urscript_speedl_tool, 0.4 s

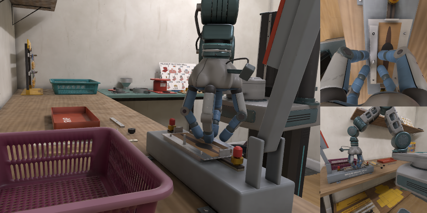R 116 139 563, 0 100 0, -93 0 36, 34, tips 0 -27 157, 27 0 157, 0 26 158, -26 0 158. Camera 230, 1 15 99, 100 -3 0

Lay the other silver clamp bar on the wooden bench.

speedl(in_tool([-0.001, 0.000, 0.003, 0.00, 0.00, 0.00]), a=5)
rq_move(212)
set_thumb([0.000, 0.013, -0.001])
set_index([-0.010, 0.000, 0.000])
set_middle([0.000, -0.014, 0.000])
set_ring([0.015, 0.000, 0.000])
